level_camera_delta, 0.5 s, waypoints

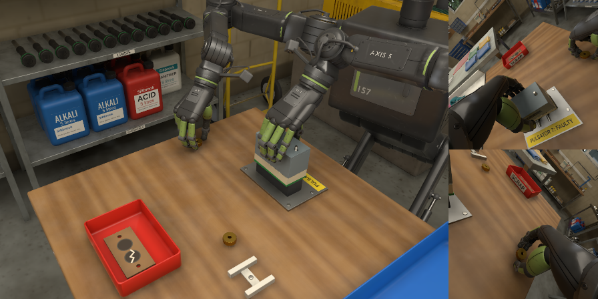R -67 600 847, 0 100 -1, -59 -1 -81, 30, tips 16 22 125, 24 67 126, 6 68 126, -10 40 66, -21 39 59. L 122 510 705, 1 100 2, 82 -2 57, 70, tips 15 -4 124, 21 -89 126, 4 -89 126, -13 -89 122, -28 -91 109. Base. Camera 1416, 0 60 80, 100 0 0

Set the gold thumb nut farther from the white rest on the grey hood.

R500500500500500500474t500509500i499490500m500491500r500500500l500500500 L486449478500507500499t500500500i500499500m500499500r500500500l500501500 B500500500
